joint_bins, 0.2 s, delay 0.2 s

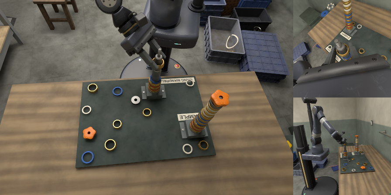R joints 24 23 108 -124 -67 -126, 438 17 220, 26 71 -65, 94 -34 1, 41. Torso joints 510. Base. Camera 820 31 674, -47 -5 -88, -18 98 4

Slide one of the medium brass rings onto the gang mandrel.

128 137 131 133 134 117 70 128 128 128 128
